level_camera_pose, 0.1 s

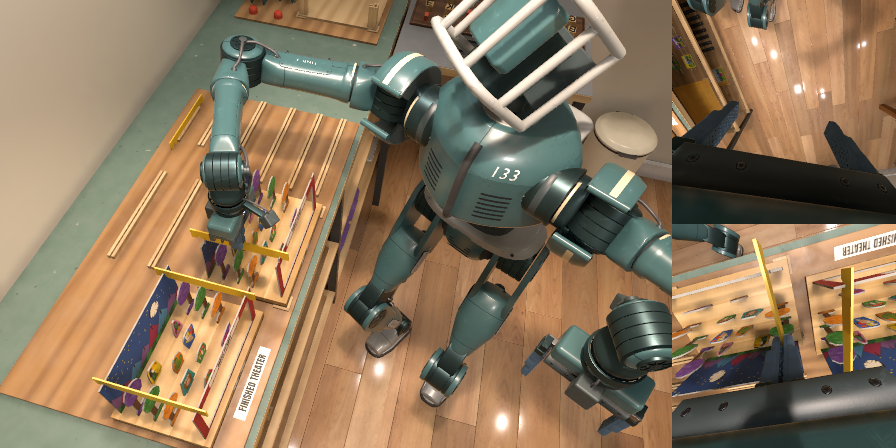R -161 856 567, 0 100 1, -27 1 -96, 2. L 349 718 228, 0 100 0, 74 0 -68, 110. Base. Camera 1046, 3 81 58, 100 -4 0
R460714392500600501473501404002 L587679307500600500574500432110 B500500500

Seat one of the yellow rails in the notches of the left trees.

R460715392500600501474501404000 L587680307
